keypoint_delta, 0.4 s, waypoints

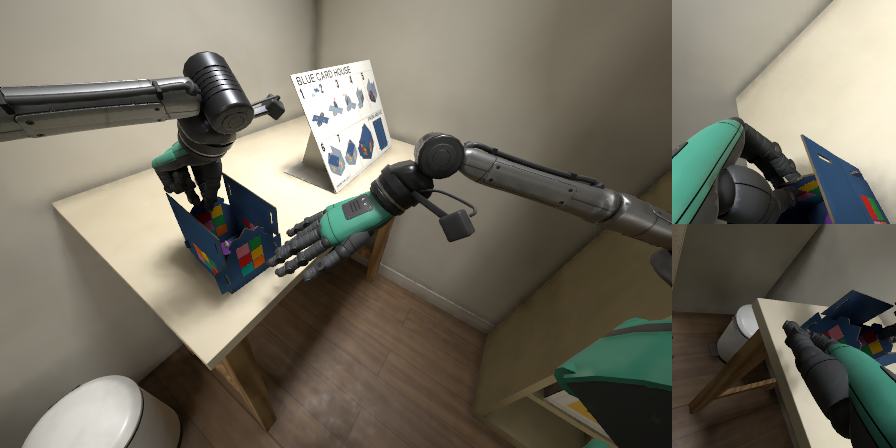R 33 319 250, -1 100 1, -98 0 -18, 29, tips 55 104 74, 26 141 100, 4 153 102, -17 141 102, -40 123 85. L -209 279 351, -4 100 -8, 83 -1 -55, 0, tips 15 -41 124, 24 -51 125, 5 -53 125, -10 -43 56, -22 -42 51. Base. Camera 1229, 6 66 75, 100 -8 0

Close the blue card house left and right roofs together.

R500467495467501537466492512t500500500i501502497m501500499r500503495l500500500 L481508516540489466534499471t504481492i497511495m500508496r500501500l500500500 B500500500
